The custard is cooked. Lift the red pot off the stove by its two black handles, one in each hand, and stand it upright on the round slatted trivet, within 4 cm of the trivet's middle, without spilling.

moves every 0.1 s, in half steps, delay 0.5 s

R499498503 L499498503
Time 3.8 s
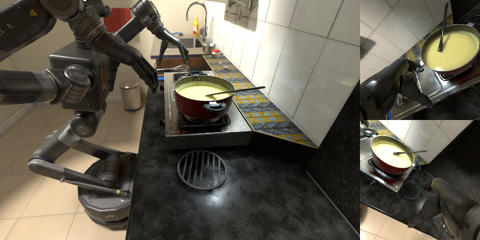C535 R468557362500600500600500508096t515488623i521606624m504606625r487607622l472604602e380541329 L492566448500600500400500492096t515512623i521394624m504394625r487393622l472396602e460527525

hold
Li501500500r500511501l500502501
Li502500500m501500500r500542494l502524507
Li502500500m502500500r502563467l506554496
Lr503550448l507560468
Ll505537455
Ll501510466
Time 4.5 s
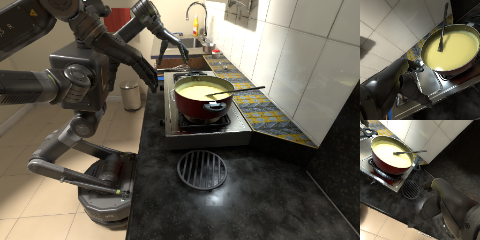C535 R468557362500600500600500508096t515488623i521606624m504606625r487607622l472604602e380541329 L492566448500600500400500492096t515512623i521394624m504394625r488396622l472396603e460527525

Ll500500486
Li501502501r500499495l500499494
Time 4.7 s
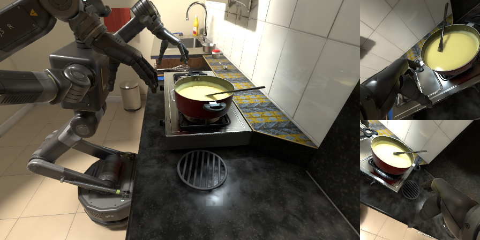C535 R468557362500600500600500508096t515488623i521606624m504606625r487607622l472604602e380541329 L492566448500600500400500492096t515512623i523395624m505394625r488439612l474425609e460527525

R504500503501498497500t500506501i500494501m500494500r500494500l500496502 L502498504497500499500t500499500i500504501m500501500
R509506505503494492500t500511501i500489501m500488500r500488500l500491504 L504498505496500500500t500490503i500508502m500505501r500500496l501500497
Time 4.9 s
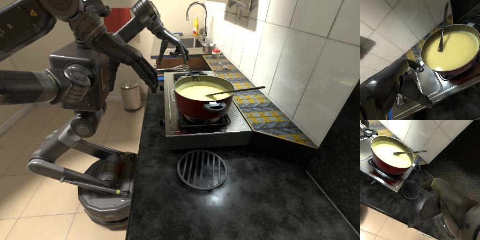C535 R468557362500600500600500508096t515488623i521606624m504606625r487607622l472604602e380541329 L492566448500600500400500492096t515512623i523394624m506394625r490461574l479462576e460527525

R520514508506486484500t500511501i500488501m500488500r500488500 L511498510491500500500t500498501i500501500m500503500r500500499l500500499
R530524512508480476500t500512500i500488500m500488500r500488500 L516498515487500500500t500499501m500502500
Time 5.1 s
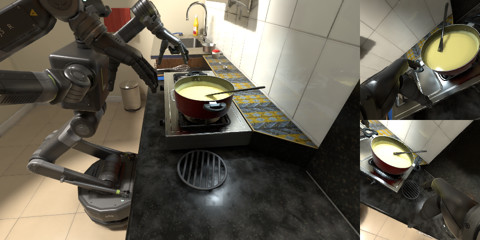C535 R468557362500600500600500508096t515488623i521606624m504606625r487607622l472604602e380541329 L492566448500600500400500492096t515512623i523394624m506394625r490461570l478462563e460527525

R541530516511478472500t500512500i500489500m500488500r500488500l501495503 L519498517482498500500
R546534518513478472500t500512500i500489500m500488500r500488500l501490503 L525498519479498499500i500499500
